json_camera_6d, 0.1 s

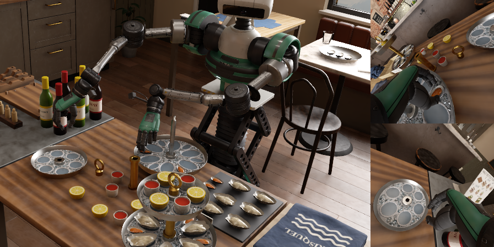R -474 8 1877, -9 88 47, -92 11 -38, 16, tips 15 31 124, 24 62 125, 7 62 125, -10 40 66, -21 39 60. L -166 89 1879, -11 90 41, 20 -39 90, 29, tips 14 -23 125, 24 -67 125, 7 -67 126, -10 -41 61, -22 -40 55. Base. Camera 1061, 9 -88 -46
{"right": {"position": [-0.474, 0.008, 1.877], "rotation": [0.387, 0.467, -0.795, -0.918, 0.115, -0.379], "gripper": 0.016, "thumb": [0.015, 0.031, 0.124], "index": [0.024, 0.062, 0.125], "middle": [0.007, 0.062, 0.125], "ring": [-0.010, 0.040, 0.066], "little": [-0.021, 0.039, 0.060]}, "left": {"position": [-0.166, 0.089, 1.879], "rotation": [-0.975, -0.177, 0.137, 0.197, -0.389, 0.900], "gripper": 0.029, "thumb": [0.014, -0.023, 0.125], "index": [0.024, -0.067, 0.125], "middle": [0.007, -0.067, 0.126], "ring": [-0.010, -0.041, 0.061], "little": [-0.022, -0.040, 0.055]}, "base": [0.000, 0.000, 0.000]}

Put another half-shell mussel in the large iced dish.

{"right": {"position": [-0.474, 0.008, 1.877], "rotation": [0.387, 0.466, -0.795, -0.918, 0.115, -0.379], "gripper": 0.016, "thumb": [0.015, 0.031, 0.124], "index": [0.024, 0.062, 0.125], "middle": [0.007, 0.062, 0.125], "ring": [-0.010, 0.040, 0.066], "little": [-0.021, 0.039, 0.059]}, "left": {"position": [-0.164, 0.077, 1.873], "rotation": [-0.975, -0.176, 0.136, 0.196, -0.390, 0.900], "gripper": 0.031, "thumb": [0.014, -0.023, 0.124], "index": [0.024, -0.070, 0.125], "middle": [0.007, -0.070, 0.126], "ring": [-0.010, -0.041, 0.063], "little": [-0.021, -0.039, 0.058]}, "base": [0.000, 0.000, 0.000]}
